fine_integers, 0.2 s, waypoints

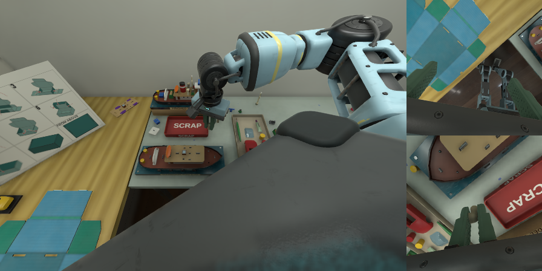R 429 -233 131, 0 0 -100, 85 53 0, 12. L 399 297 405, 0 0 -100, 0 -100 0, 110. Base. Head -32 54. Camera 167 -39 522, 49 -31 -81, -54 -84 0
42933,-23253,13097,15265,27416,-39,1199,39874,29726,40466,31415,-16,77,11000,0,0,0,-5655,9500

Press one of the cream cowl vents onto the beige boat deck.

41779,-17085,13934,11879,29073,-23,911,39890,29712,40221,31402,-12,34,11000,-9,-8,-2,-5650,9497
